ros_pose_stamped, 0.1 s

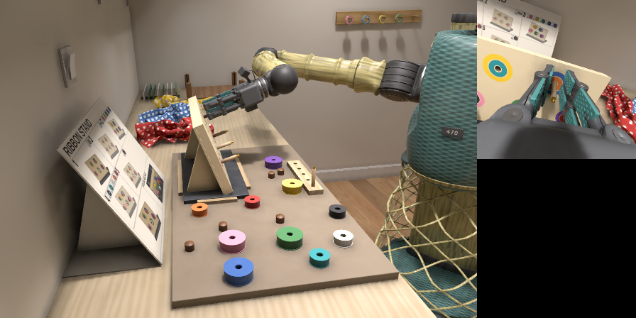R 710 -541 986, 73 -61 -32, -64 -77 0, 22. Base. Camera 1474 235 1262, -70 -61 -37, -65 76 -2
pose: {position: {x: 0.7099, y: -0.5408, z: 0.9863}, orientation: {x: 0.765, y: -0.277, z: 0.546, w: 0.198}}
gripper: {position: 0.0216}
base: {forward: 0.0000, left: 0.0000, turn_left: 0.000}

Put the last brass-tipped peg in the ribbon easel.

pose: {position: {x: 0.7052, y: -0.5374, z: 0.9887}, orientation: {x: 0.766, y: -0.277, z: 0.546, w: 0.199}}
